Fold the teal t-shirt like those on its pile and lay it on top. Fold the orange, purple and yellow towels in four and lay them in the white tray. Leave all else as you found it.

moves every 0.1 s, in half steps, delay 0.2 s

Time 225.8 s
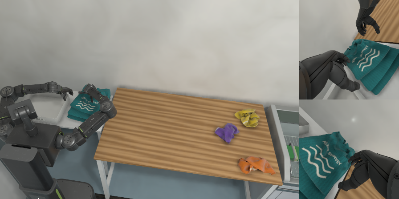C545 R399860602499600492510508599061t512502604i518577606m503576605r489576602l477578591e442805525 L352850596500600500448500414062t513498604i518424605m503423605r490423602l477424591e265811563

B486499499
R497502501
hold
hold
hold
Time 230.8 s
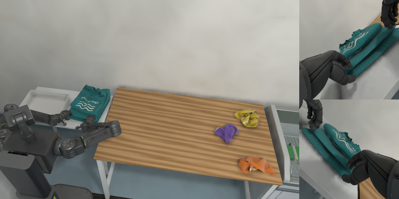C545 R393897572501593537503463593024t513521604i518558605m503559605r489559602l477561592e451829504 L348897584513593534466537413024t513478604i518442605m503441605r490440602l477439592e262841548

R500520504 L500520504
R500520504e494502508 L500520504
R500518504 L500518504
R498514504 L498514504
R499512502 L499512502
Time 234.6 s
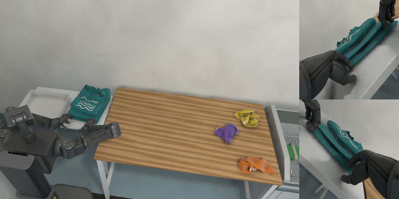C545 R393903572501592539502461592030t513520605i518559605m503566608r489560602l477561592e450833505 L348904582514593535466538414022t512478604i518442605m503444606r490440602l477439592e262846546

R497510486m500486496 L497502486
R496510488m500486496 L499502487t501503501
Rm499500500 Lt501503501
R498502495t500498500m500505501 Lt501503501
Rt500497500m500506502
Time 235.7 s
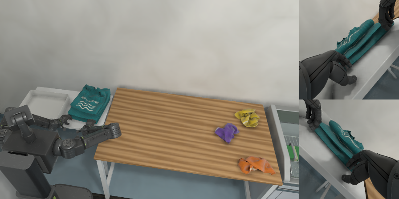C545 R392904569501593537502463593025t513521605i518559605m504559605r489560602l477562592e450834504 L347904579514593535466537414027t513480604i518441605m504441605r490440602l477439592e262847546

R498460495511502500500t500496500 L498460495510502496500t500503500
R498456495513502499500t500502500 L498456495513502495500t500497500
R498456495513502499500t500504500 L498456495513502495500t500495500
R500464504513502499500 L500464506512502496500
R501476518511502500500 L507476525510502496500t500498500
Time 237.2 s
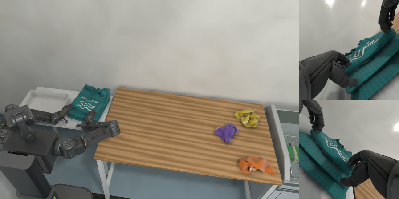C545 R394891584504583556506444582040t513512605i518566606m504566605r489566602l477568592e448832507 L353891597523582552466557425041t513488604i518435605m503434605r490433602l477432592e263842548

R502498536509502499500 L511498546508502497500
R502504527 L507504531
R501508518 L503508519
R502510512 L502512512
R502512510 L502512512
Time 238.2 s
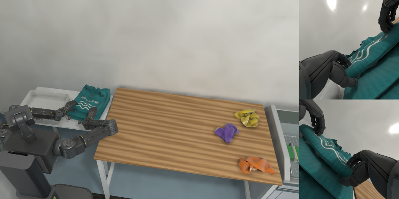C545 R395893594506579561507439579039t513514605i518566606m504566605r489566602l477568592e444835511 L356892609526579556466561429040t513487604i518435605m503434605r490433602l477432592e268844549

hold
Rt500498500
Rt500499500i500499500m500499500r500499500l500501500 Lm500501500r500501500
Rt500504500i500495500m500495500r500495500l500496500 Lt500495500i500505500m500505500r500505500l500504500
R498504499l500496500 L498504499
R500504500t500504500i500494500m500495500r500494500 L500506500m500505500r500505500l500504500
R500504500t500504500i500494500m500495500r500494500l500496500 Lt500496500i500504500m500505500r500505500l500504500
R500506500t500504500i500494500m500495500r500494500 L500504500t500497500i500504500m500505500r500505500l500504500
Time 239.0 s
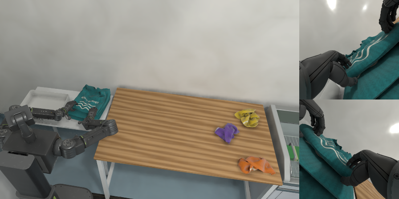C545 R395893595506579561508439579033t513516604i518562606m504562605r489563603l477565592e444835511 L355893610526579556466561429034t513484604i518438605m504438605r490437602l477435592e269845548

Ri500494500m500495500r500494500l500496500 L498504499t500497500i500504500m500505500r500505500l500504500
R498506499t500504500i500494500m500494500r500494500l500496500 L498506499t500496500i500504500m500505500r500505500l500505500
R497506501t500504500i500494500m500495500r500494500l500496500 Li500504500m500505500r500505500l500505500
R497506501t500504500i500494500m500494500r500494499l500495500 L501506498t499496500i500504500m500505500r500505500l500505500
R497506501t500504500i500493500m500494500r500494499l500495500 L501506498t499496500i500504500m500505500r500506500l501506500
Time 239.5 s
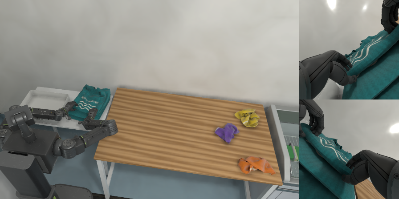C545 R395894595506579561508439579020t513522604i518554606m504555606r489555603l477560592e444836511 L355894610526579556466561429023t513479604i518443605m504445605r490444602l476441592e269845548

R500506500t499504500i500493499m500494499r500494500l500494500 L500506500t500496500i500504500m500506500r500506500l501506500
R500506500t499504500i500492499m500494499r500495500l500494500 L500506500t500496500i500505500m500506500r500506500l500506500
R500506500t499505500i500493499m500494500r500495500l500494500 L500506500t500495500i500505500m500506499r500506500l500506500
R500508500t500505500i500493499m500494500r500494499l500494500 L500506500t500495500i500505500m500507499r500506500l500506500
Rt500503500i500493498m500494500r500494499l500494500 Lt500495500i500506500m500507499r500506499l500506500
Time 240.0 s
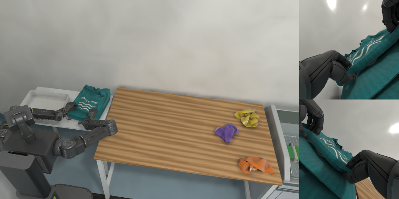C545 R395895595505579561508439579008t513526605i518546606m504547606r489547603l477552592e443836512 L356894610526579556466561429012t513474605i518449605m503451606r490452603l477449592e269846548

Rt500501499i499497499m500492498r500493499l500494500 Lt500494500i500506500r500506499l500506500
Rt500512496i499492497m500494497l501493499 Lt500492499i500507499m500507499r500505499l500506500
Rt502525491i498485494m501492495 Lt500496499i500508498m500503499
Rt504535483i498480490m501489493 Lt501494498i499506498m500504498
Rt504536482i498480490l500499500 Lt502480493i498510496m501507496
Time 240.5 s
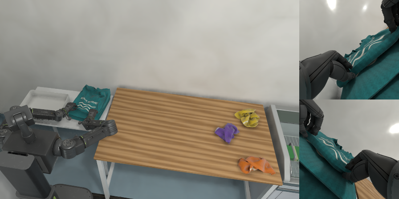C545 R395895595505579561507438578005t513526605i518543606m503544607r488541603l476543592e443836512 L356895610526579556466561429005t512472606i518454606m503456607r489459603l476458592e270846548

Lt504469487i498516493m501510495
Rr502494497 Lt505462481i498520491m501512494
hold
Rt503535482m503489494 Lm501512493r501506497
hold
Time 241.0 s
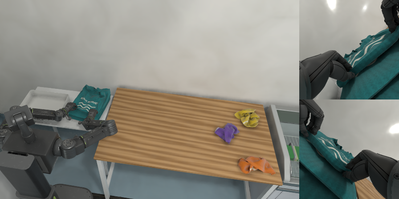C545 R395895596506579562507438578002t514529605i518544606m501543606r488540603l477540592e443837512 L356895610526579556466561429002t511471605i516456606m504456607r489459603l477461592e270846548

R499508497
Li498520490m502512493
L498506499t505463481m503512494
R498504495 L497502497
R497500492 L497498492500498500500
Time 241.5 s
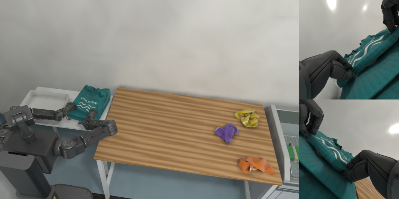C545 R395895595506579562507438578002t515529605i518544606m506543606r489539602l477540592e443837512 L356894610526579556466562429001t512471605i518456606m501457606r488460603l477461592e270846548

R496496490500498500500 L496494490
R495494487e505486498 L497492486
R495492485500498500500 L495490485500498500500
R495490485 L494490482r502505498
R496492483500498500500 L493492480500498500500
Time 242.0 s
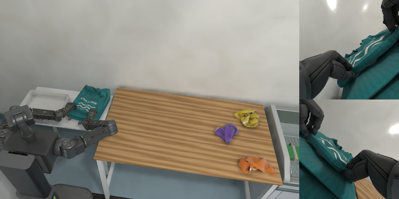C545 R395894595505579562507438578002t515529605i518544606m506544606r489539602l477540592e444836511 L355894609526579556466561429001t512470605i518456606m504457607r488460602l477461592e269846548

R493496480500496500500 L493496475500496500500
R494500478 L493500471e492496499
R493502475 L493502469e492496499
R493502475500498500500 L492502468501498498500e492498499
R493502475 L492502468501496498500
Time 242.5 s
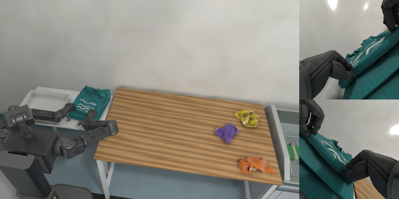C545 R394892591504579562505438578001t515529605i518544606m506543606r489538602l477540592e445835510 L354892605524579556468561428001t512470605i518456606m504457607r489461603l477461592e267845548

R493502475500496500500 L491502470
R493502475 L491502470
R493502475500496500500 L492502468500498500500
R493502475 L492502468500496500500
R492502477 L492502468
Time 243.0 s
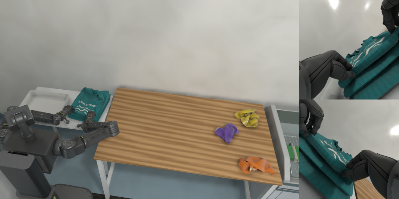C545 R392893587503579562504438578001t515529605i518544606m506543606r489538602l477540592e447835508 L353892599524579557470562428001t512470605i518456606m504457607r489461603l477461592e265846547

R492502477500498500500 L493502469
R492502477500496500500e504496495 L492502468500498500500
R493502475e506490496 L492502468500496500500
R493502475e506494496 L491502470e496496500
R495502476500498500500 L492500468
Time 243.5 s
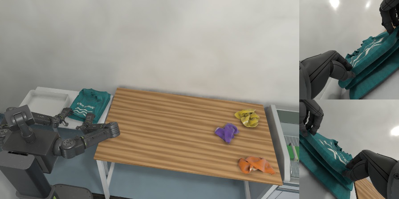C545 R391893582502579562502438579001t515529605i518544606m506543606r489538602l477540592e448836506 L351892593523579558471562427001t512470605i518456606m504457607r489461603l477461592e263848546

R492502477500496500500 L491500470500498500500
R494502478 L492502468
R492502477 L493502469500496500500
R493502475500498500500e507506488 L493502469
R493502475500498500500e511508483 L493502469500496500500
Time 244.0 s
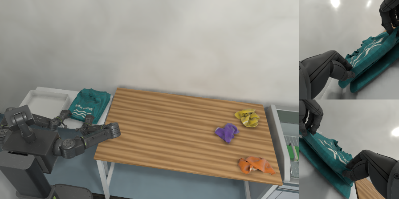C545 R390893578501579562501438579001t516529605i518544606m506543606r489538601l477540592e449835505 L350892587522579558472562427001t512470605i518456606m504457607r489461603l477461592e262848545

R494502478500496500500e510512480 L493502471e494512493
R495500485 L494502478e494512493
hold
hold
R499502497
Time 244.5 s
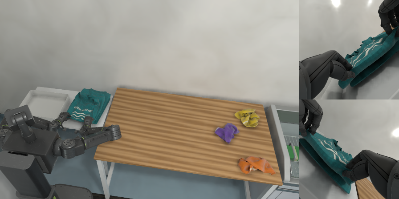C545 R389893574499579562499438579001t516530605i518544606m506543606r489537601l477540592e451837502 L349892582521579558474562426001t512470605i518456606m504457607r489461603l477461592e261850544

hold
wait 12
Rt501532484i497480490m498489494r501498499l500501500 Lt505465482i498519491m501511494r501504498l500499500
Rt499517493i499493497m497500498r499508501l497508502 Lt502480491i499505497m500500497r500493500l498492501e499504497
R497502497t497493500i500513500m497516500r498523502l498521502 L499502497t501505499i500486501m500486500r498478501l497478502
Rt497479500i500525500m499526500r498532502l500528500 Lt500521499i500477499m500472500r500475500l500472500
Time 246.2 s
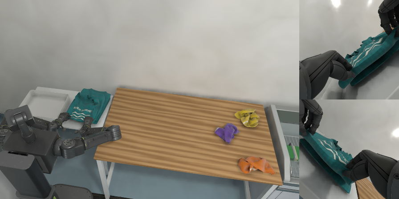C545 R389893573499579562499438579001t516529605i518544606m506543606r489537601l477540592e451838502 L348893581521579558474562426001t512470605i518456606m503457607r489461603l477461592e261851544

Rt497475500i499524499m499523499r501522500 Lt500526500i500474499m501476499r500476499l501478499
Rt499482500i499518499r502510499 Lt500520499i500483498m501486498r502487499
Rt500493499i499506499m499505499r502505498l501506499 Lt500508499i500493499m501495498r501493499l502493498
Rt500499500 Lt500501500m500499500
Rt500501500l501502500 Li500501500
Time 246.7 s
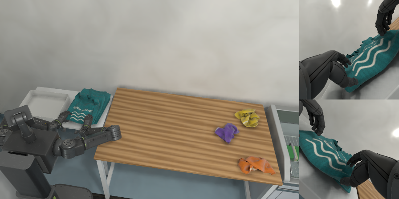C545 R389893573499579562499438579047t512509605i518569606m504569605r489566603l476569592e451838502 L348893581521579558474562426048t512491605i518430605m503431605r489432602l475432593e260852543

Ll500499500
Lt500499500e497504497
L499502497
R500502496 L497502497e495514491
L498502495e493516491
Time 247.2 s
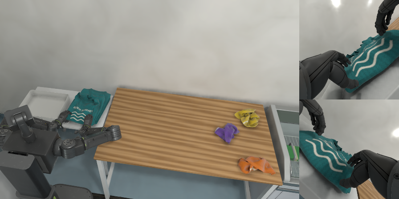C545 R389893573499579562499438579048t512509605i517570605m503570605r490570602l477572592e451838502 L349893581521579558474562426049t512491605i518430605m503430605r489430602l477428592e260852543

Le494518489
R500502496 L498502495
Le496516490
R498502495
L500502496e496518488
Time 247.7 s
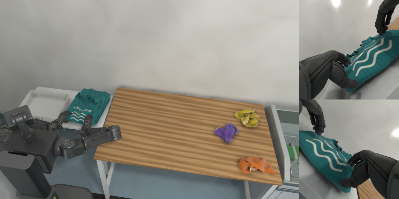C545 R389893573499579562499438579048t512509605i517570605m503570605r490570602l477572592e451838502 L348893580521579558474562426049t512491604i518430605m503430605r489430602l477428592e259855541

L500502496e496518488
R500502496 Le495520487
R500502496 L497502497
R500502496 L497502497e496514490
hold
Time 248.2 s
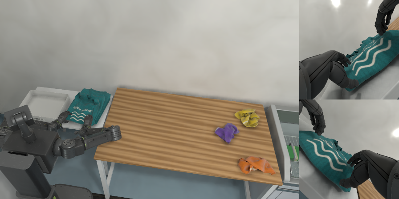C545 R389893572499579562499438579048t512509605i517570605m503570605r490570602l477572592e451838501 L348893580521579558474562426049t512491604i518430605m503430605r489430602l477428592e258859539

hold
hold
hold
R496498488 L496498488
R495494476 L495494476e495508491
R493490469 L493490469e494512489
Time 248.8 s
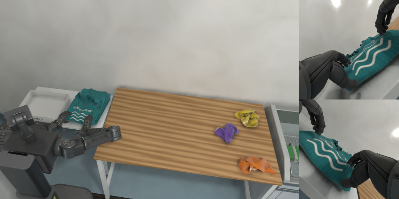C545 R389893572499579562499438579048t512509605i517570605m503570605r490570602l477572592e451838501 L348893580521579558474562426049t512491604i518430605m503430605r489430602l477428592e257861537

R494486467497500501500e510502480 L493486469497500501500
R497470481489500500500e515488480 L495470481490500504500
R499452497480500500500e515470485 L495452496482502508500
R501436509474500500500e513448495 L497440507476506510500
R501432513472500499500e507438503 L496434514474506511500
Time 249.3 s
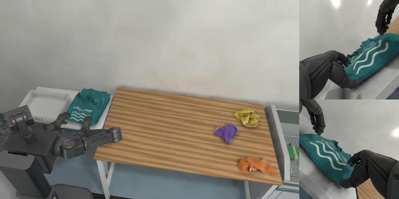C545 R388891567499580560499440580048t512509605i517570605m503570605r490570602l477572592e453838498 L347890575520580557473560425049t512491604i518430605m503430605r489430602l477428592e256862536

R499434528470500498500 L494432519472508510500
R498440542470500500500 L491432527474508511500
R497442555470502500500 L489434532474510511500
R496444561470502500500 L487434536474510511500
R497444564470502500500 L487434536474510511500e495426522
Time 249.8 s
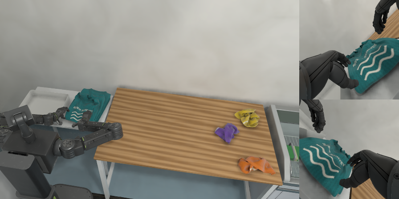C545 R388878571500590544499456590048t512509605i517570605m503570605r490570602l477572592e454827499 L346878578516590541466544417049t512491604i518430605m503430605r489430602l477428592e255851541

R497446564470504500500 L487434536473510513500e497416523
R498446562470504500500 L489434537475510513500e500406522
R498446562470502500500 L489434537475510513500e501404518
R497446564470502500500 L489434537474510511500e509406515
R497448559471502501500e465464531 L488436534476510510500e511412511
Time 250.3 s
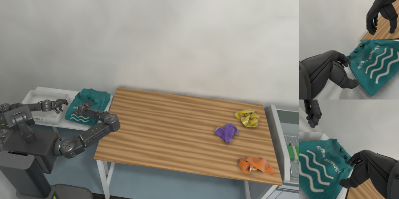C545 R388868584501597523501477597048t512509605i517570605m503570605r490570602l477572592e448815507 L344865585510597523457525413049t512491604i518430605m503430605r489430602l477428592e254836546

R496462542480502502500e464466530 L493454523482506506500e509436504
L495474511
hold
hold
hold
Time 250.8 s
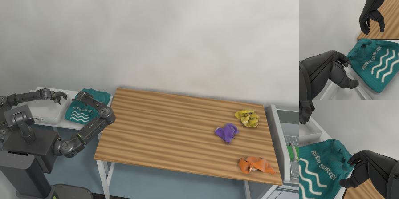C545 R388859594500600505502495600048t512509605i517570605m503570605r490570602l477572592e441807514 L342854591505600508451509413049t512491604i518430605m503430605r489430602l477428592e255821548

hold
B502500500
B509501500
R500502500 B519502500
B529502500
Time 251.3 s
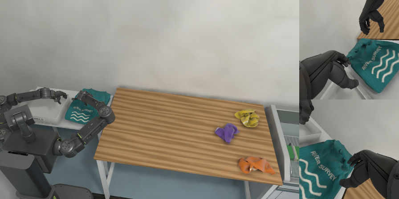C545 R388858594500600505502495600048t512509605i517570605m503570605r490570602l477572592e441807515 L342853592505600508452509413049t512491604i518430605m503430605r489430602l477428592e255821548

B538503501
B544504501
B548504500
B549504500
B549504501
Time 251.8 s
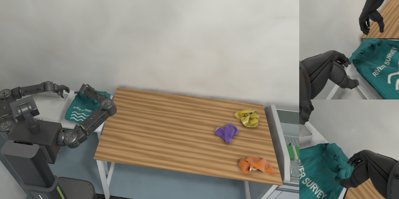C545 R389859614500600505502495600048t512509605i517570605m503570605r490570602l477572592e441807532 L343854611504600507452509413049t512491604i518430605m503430605r489430602l477428592e256821565

B547503501
B543503500
B536503500
B528503500
B519502500
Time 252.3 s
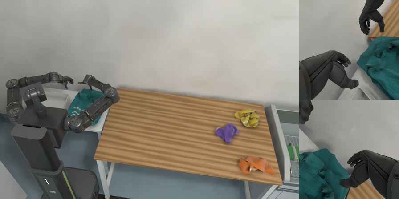C545 R391861642500600504502496600048t512509605i517570605m503570605r490570602l477572592e444807557 L345855639505600507452508413049t512491604i518430605m503430605r489430602l477428592e258820590

B509501500
hold
hold
hold
hold
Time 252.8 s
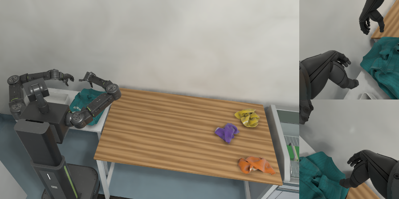C545 R391858646500600505502495600048t512509605i517570605m503570605r490570602l477572592e446805565 L345853643505600508452509413049t512491604i518430605m503430605r489430602l477428592e257819599

hold
hold
Rt503496500i500498500m500498500r500498500l500499500 L498500495
Rt512487500
Rt512482499i500498500m500498500l500499500
Rt512479496l500499500
